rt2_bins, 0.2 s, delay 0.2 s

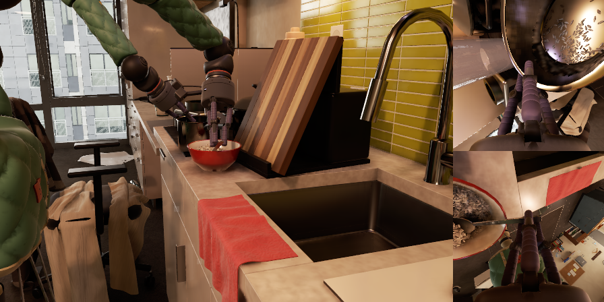R 582 -77 1012, -16 -50 -85, 47 -80 38, 19. L 588 286 1005, 70 22 -68, -34 -74 -58, 14. Camera 353 -933 1205, 27 93 -24, 96 -28 0

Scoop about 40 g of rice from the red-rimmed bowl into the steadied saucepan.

0 131 125 124 155 119 129 254 128 128 128 128 128 128 236
